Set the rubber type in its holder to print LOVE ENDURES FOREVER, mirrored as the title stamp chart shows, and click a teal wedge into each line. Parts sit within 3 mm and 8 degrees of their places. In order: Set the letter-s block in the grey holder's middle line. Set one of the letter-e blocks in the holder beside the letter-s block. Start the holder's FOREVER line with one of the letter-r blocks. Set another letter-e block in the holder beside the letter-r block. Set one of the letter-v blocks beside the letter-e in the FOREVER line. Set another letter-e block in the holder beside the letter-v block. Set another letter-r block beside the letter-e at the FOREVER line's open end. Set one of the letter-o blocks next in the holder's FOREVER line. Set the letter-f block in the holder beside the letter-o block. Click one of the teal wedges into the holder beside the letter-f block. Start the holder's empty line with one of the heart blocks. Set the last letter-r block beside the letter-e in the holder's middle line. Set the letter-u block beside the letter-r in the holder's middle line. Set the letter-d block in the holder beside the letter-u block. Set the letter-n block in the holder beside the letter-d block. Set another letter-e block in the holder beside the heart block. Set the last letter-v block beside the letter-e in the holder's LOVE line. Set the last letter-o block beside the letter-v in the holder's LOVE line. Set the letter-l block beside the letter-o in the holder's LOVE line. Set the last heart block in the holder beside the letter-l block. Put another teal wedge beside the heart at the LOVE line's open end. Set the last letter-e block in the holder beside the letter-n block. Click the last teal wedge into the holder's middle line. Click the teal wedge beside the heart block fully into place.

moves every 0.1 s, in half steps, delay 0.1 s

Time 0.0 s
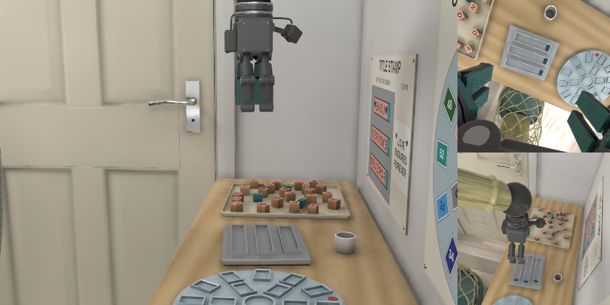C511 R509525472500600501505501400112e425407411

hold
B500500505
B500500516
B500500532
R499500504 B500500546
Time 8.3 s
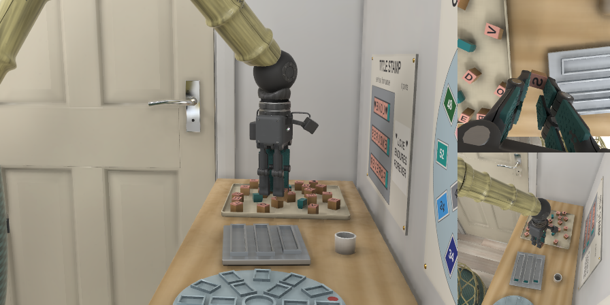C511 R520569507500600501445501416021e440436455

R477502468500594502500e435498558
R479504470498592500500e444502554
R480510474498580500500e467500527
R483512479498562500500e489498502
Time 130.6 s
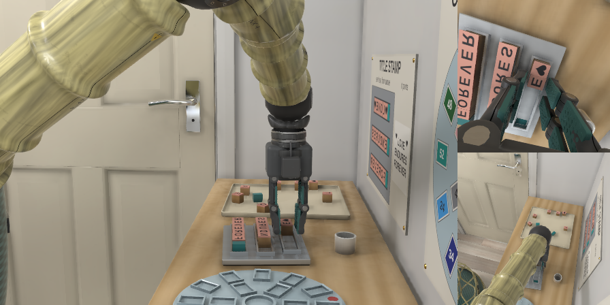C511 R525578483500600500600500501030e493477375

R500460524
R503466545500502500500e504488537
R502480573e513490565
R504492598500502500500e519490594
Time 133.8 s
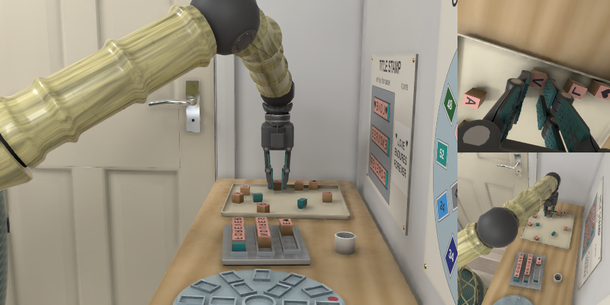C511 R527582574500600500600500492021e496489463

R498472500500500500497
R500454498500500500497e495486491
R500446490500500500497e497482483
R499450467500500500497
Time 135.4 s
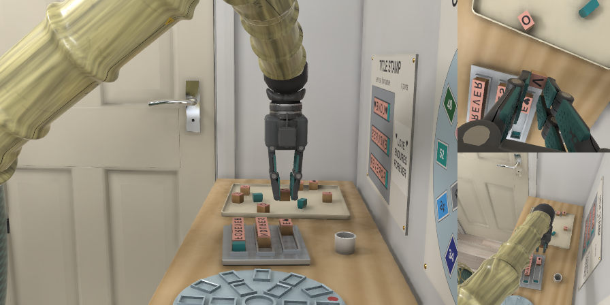C511 R525569495500600501600500498021e494474384

R496512392e478522399
R498512425498498500500
R498508453498498500497
R500504478
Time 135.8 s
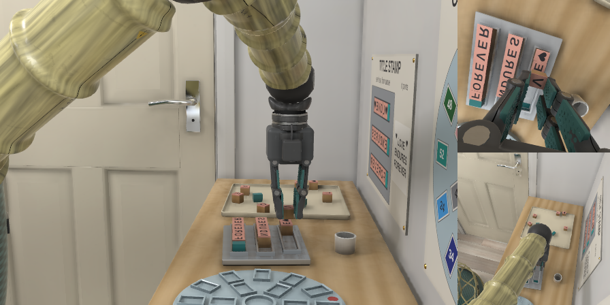C511 R525572478500600501600500500021e490478368

hold
hold
hold
R500500502
hold
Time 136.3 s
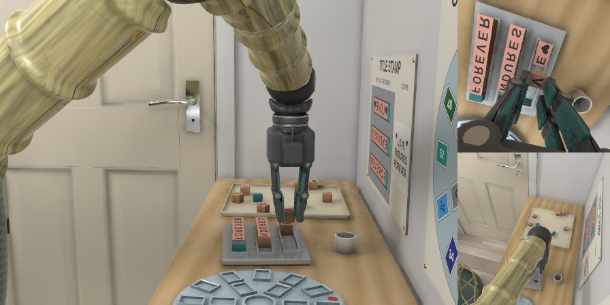C511 R525572477500600500600500501021e490478367

R499500504
hold
hold
hold
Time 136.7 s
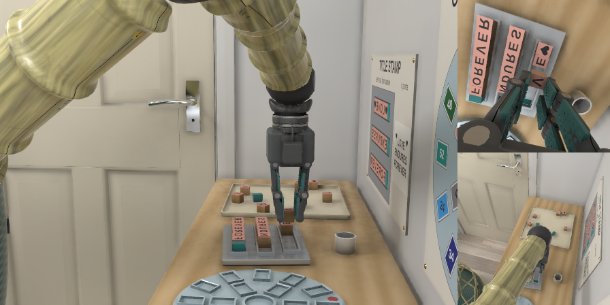C511 R525572477500600500600500501021e490478368

R498510500
R498522498498500500500
R498526500
R499524504
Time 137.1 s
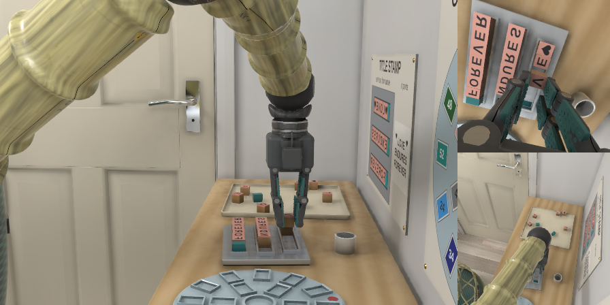C511 R525576477500600499600500501021e491478369

R499520506
R499516508
R499512506
R499510504e508508501
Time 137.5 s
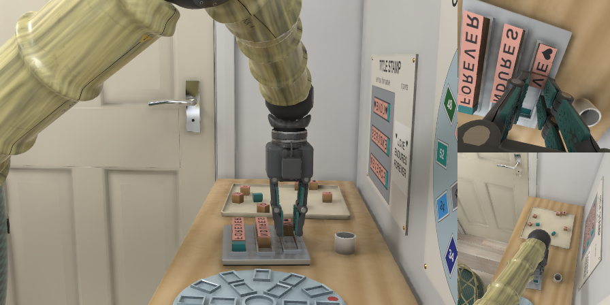C511 R525579478500600499600500500021e492479371

hold
hold
hold
hold
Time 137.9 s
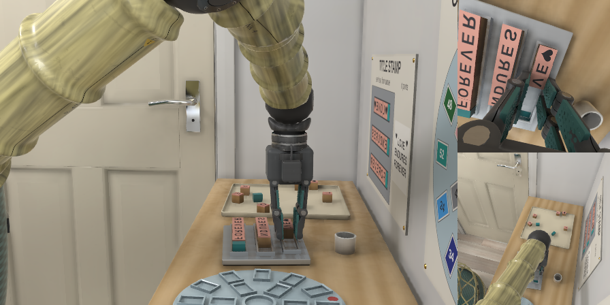C511 R525580478500600499600500500021e493480371

hold
R500500500500500500515
R500500500500500500509
hold
hold
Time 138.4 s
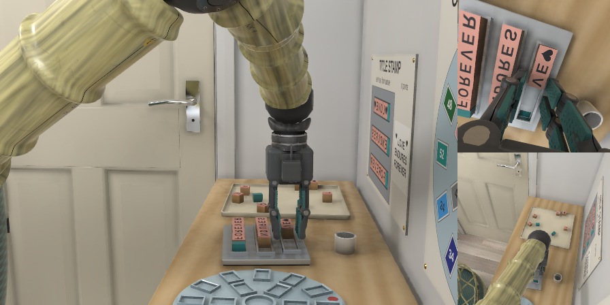C511 R525580478500600499600500500031e493480371

hold
hold
R498494502
R498484502
R499470504500502500500
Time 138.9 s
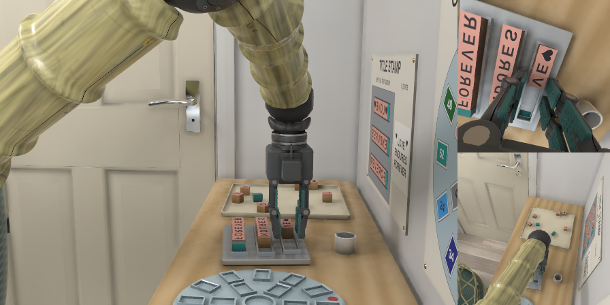C511 R524579478500600500600500500030e492479370

R499460508500504500500
R494460523500510500500
R488468545500520500500e497474540
R482478572500534500500e503468569
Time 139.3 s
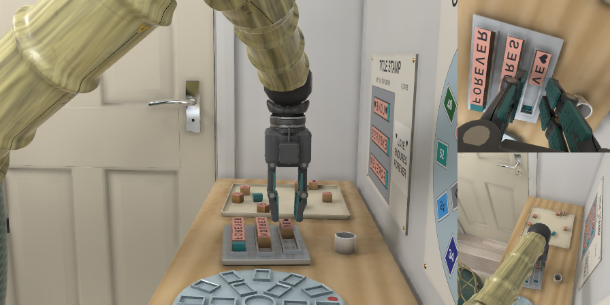C511 R523571483500600500600500492030e491474374

R476490595500544500500e502462598
R471502611500552500500e501458618
R468510618500556500500e497462629
R471516613500554498500e495470625
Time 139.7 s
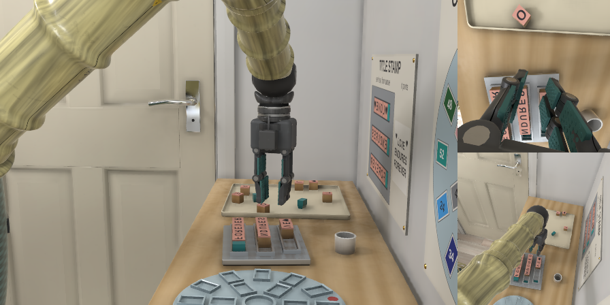C511 R517571506499600499590500457030e490466399

R476522597502546498500
R482522570502532498500
R489518543502520500500
R494512523502512500500
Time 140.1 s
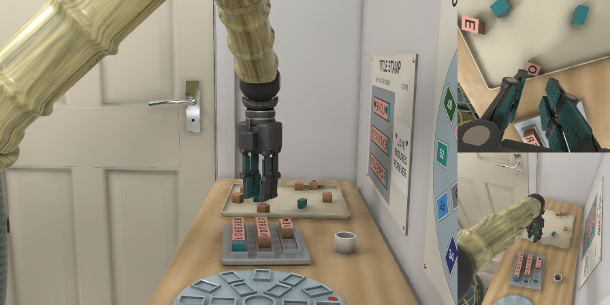C511 R513575522500600499576499435030e489463418

hold
hold
R500500500
hold
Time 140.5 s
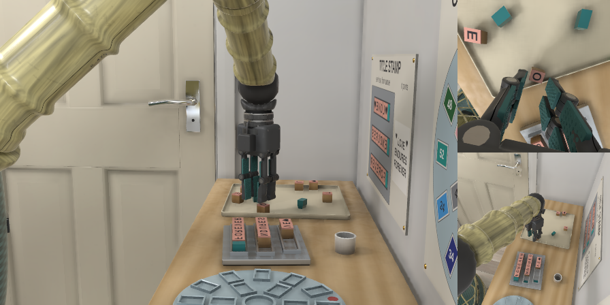C511 R513576523500600500574500433030e489463419

hold
hold
R498498498
R501498496
hold
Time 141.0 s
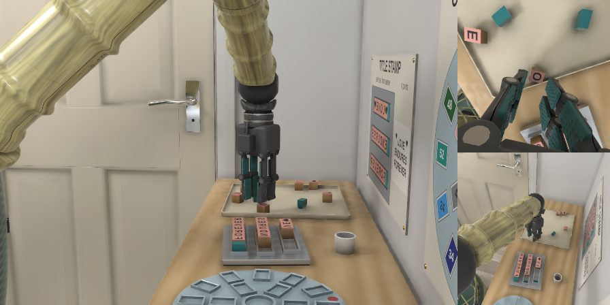C511 R513576522500600500574500433030e489463418

R500500500
hold
R498502502
R498510502
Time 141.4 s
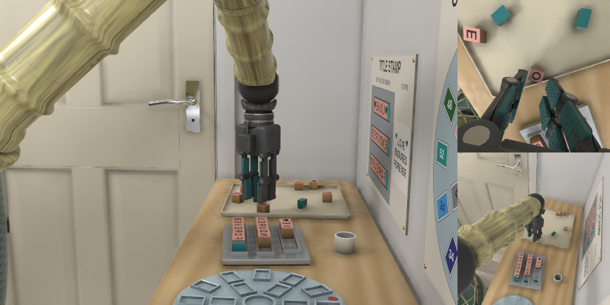C511 R513576522500600500574500433030e489463418

R496520501
R498526502e509512506
R498526500
R500520500
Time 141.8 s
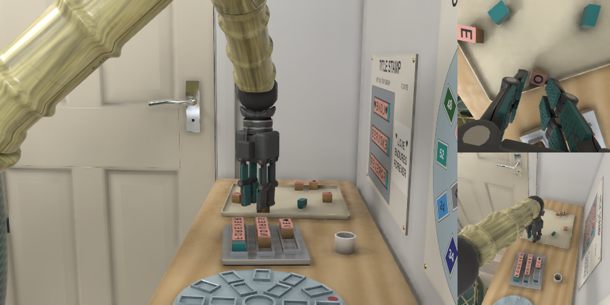C511 R513581523500600500574500433030e490465420

R500510500500500500489
hold
R498500500
hold
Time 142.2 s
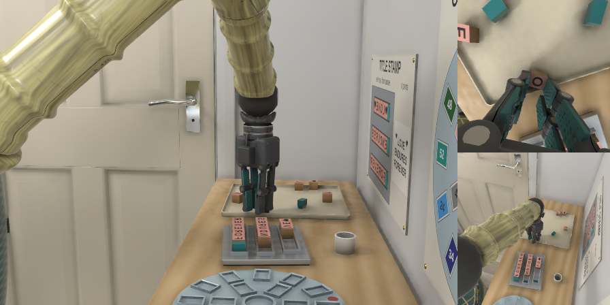C511 R513582523500600500574500433021e491465420

R500500500500500500496
R500500500
R500498500
R500486500
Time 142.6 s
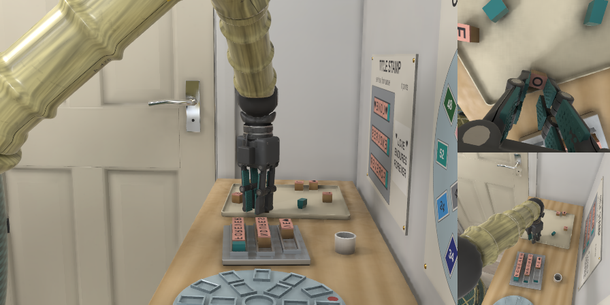C511 R513582522500600500574500433021e491465420

R500470500
R500454498
R502446490500496500500e489486470
R508450467500486500500e497494447
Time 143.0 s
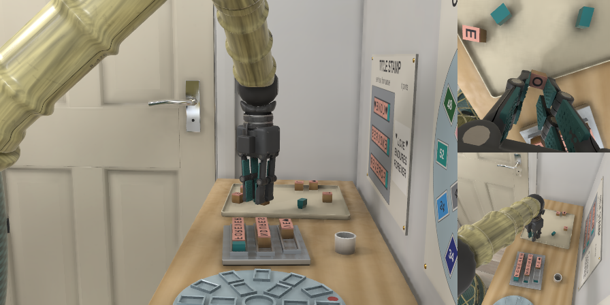C511 R513574522500600500575500434021e488462417

R514462440500476500500e500504425
R521482410500462500500e507518398
R525494385500452500500e509532376
R528502371500446502500e506540365
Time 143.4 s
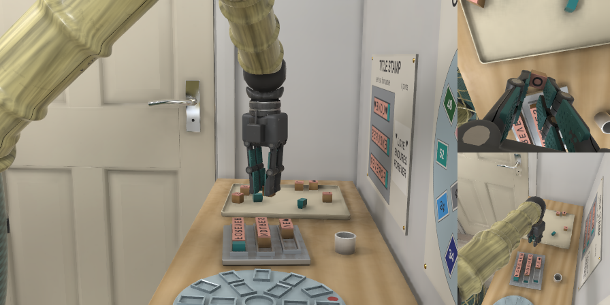C511 R517568504500600501590500456021e489466395

R530506367498444502500e503550363
R528510381498450500500e498552378
R523514400498458500500e493546399
R516512428498470500500e493534432
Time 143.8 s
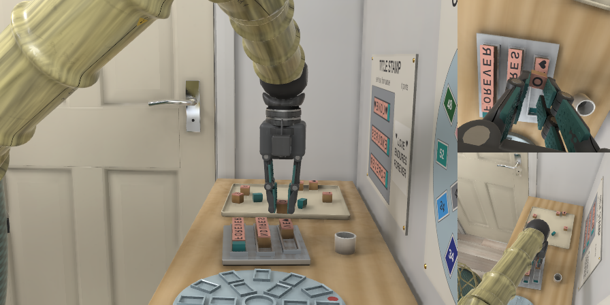C511 R523570478500600501600501492021e489476368

R510508455498482500500e495522459
R503504480498492500500
hold
hold
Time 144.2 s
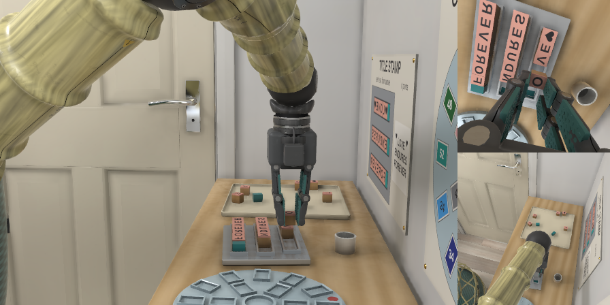C511 R525572472499600501600501500021e488480362

hold
R500500500
R500502502
R501512504498498500500
R501522506496498499500
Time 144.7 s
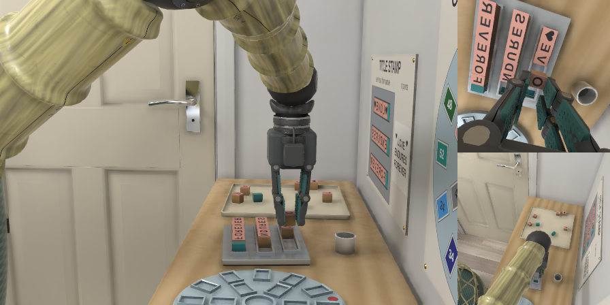C511 R525572472499600501600501500021e489479363

R499526506
R499526504
R499522504
R499518508
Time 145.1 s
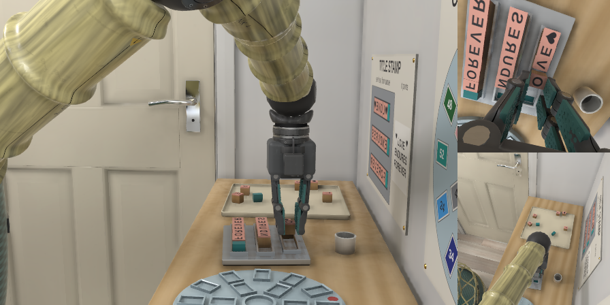C511 R525578473500600499600500501021e491480366

R499512506
R499510504
hold
hold
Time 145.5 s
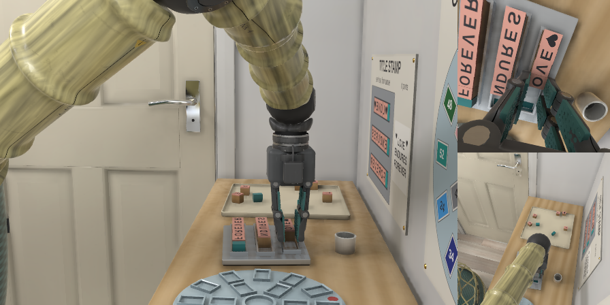C511 R525580474500600499600500501021e491480367

hold
R500500502500500500514
R500500502500500500507
hold
